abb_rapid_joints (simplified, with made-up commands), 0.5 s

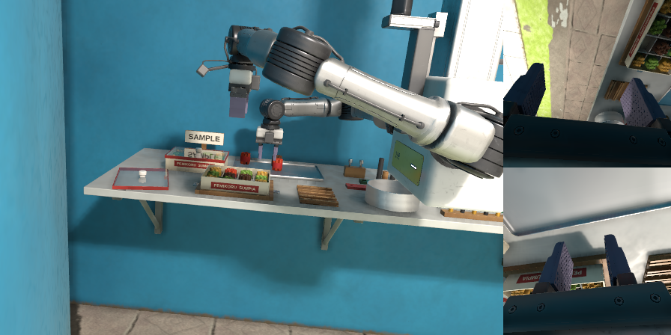R joints 70 82 -74 109 86 -86 117, 422 -484 83, 0 0 -100, -100 1 0, 41. L joints 109 4 -89 77 108 -96 74, 513 -71 286, 0 0 -100, 0 -100 0, 94. Torso joints 279. Base. Camera 443 997 407, 2 -97 -24, -100 -4 8
T_ROB_R: MoveAbsJ [69.5,82.5,-74.1,109.3,86.1,-86.5,116.9], v10, fine, tool0;
T_ROB_R: g_MoveTo 41.4;
T_ROB_L: MoveAbsJ [108.5,4.4,-89.3,77.5,107.7,-95.9,74.2], v10, fine, tool0;
T_ROB_L: g_MoveTo 94.0;
Set_torso [278.6];
Set_base [0.0,0.0,0.0];

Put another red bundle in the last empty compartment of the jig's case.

T_ROB_R: MoveAbsJ [66.2,92.0,-73.9,101.8,89.3,-82.1,100.3], v300, fine, tool0;
T_ROB_L: MoveAbsJ [108.6,4.4,-89.3,77.4,107.7,-95.9,74.1], v10, fine, tool0;
Set_base [-0.1,0.0,0.0];
